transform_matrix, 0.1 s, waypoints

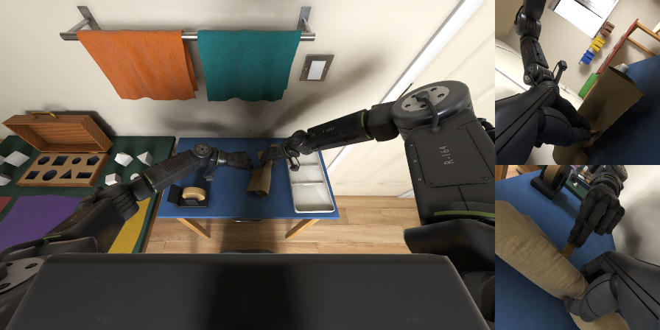R 493 -88 832, 0 0 -100, 27 96 0, 7, tips 14 28 103, 20 49 105, 5 48 105, -8 36 47, -18 35 43. L 466 -13 856, 13 -60 -79, 19 80 -57, 0, tips 13 -32 106, 20 -40 105, 5 -38 106, -8 -35 48, -19 -34 44. Base. Head 0 58. Camera 124 0 1438, 53 0 -85, 0 -100 0
right matrix: -0.964 0.267 0.003 0.493 0.267 0.964 0.004 -0.088 -0.002 0.005 -1.000 0.832; gripper: 0.007; thumb: 0.014 0.028 0.103; index: 0.020 0.049 0.105; middle: 0.005 0.048 0.105; ring: -0.008 0.036 0.047; little: -0.018 0.035 0.043
left matrix: -0.974 0.185 0.129 0.466 0.073 0.799 -0.598 -0.013 -0.214 -0.573 -0.791 0.856; gripper: 0.000; thumb: 0.013 -0.032 0.106; index: 0.020 -0.040 0.105; middle: 0.005 -0.038 0.106; ring: -0.008 -0.035 0.048; little: -0.019 -0.034 0.044
base: 0.000 0.000 0.000
head: 0.002 1.013

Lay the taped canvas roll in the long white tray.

right matrix: -0.964 0.266 0.002 0.493 0.266 0.964 0.008 -0.088 0.000 0.008 -1.000 0.858; gripper: 0.000; thumb: 0.014 0.039 0.100; index: 0.019 0.041 0.103; middle: 0.005 0.041 0.102; little: -0.018 0.034 0.043
left matrix: -0.974 0.186 0.132 0.465 0.072 0.800 -0.595 -0.013 -0.216 -0.570 -0.793 0.877; thumb: 0.014 -0.046 0.101; index: 0.019 -0.036 0.103; middle: 0.004 -0.034 0.103; little: -0.018 -0.034 0.044
base: 0.001 0.000 0.000
head: 0.018 1.007
